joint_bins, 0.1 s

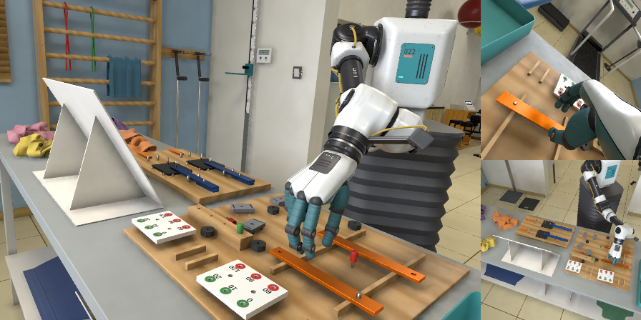R joints 49 -5 54 -28 -73 44, 676 -250 74, 0 0 -100, 77 -64 0, 35, tips 15 22 124, 24 71 126, 6 72 125, -10 40 66, -21 39 59. Torso joints 332. Base. Camera 1177 -289 315, -96 -16 -24, -19 98 7

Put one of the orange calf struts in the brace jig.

127 128 126 127 131 130 92 128 128 128 128 128 128 128 128 128 128 128 128 128 128 128 128 128 128 128
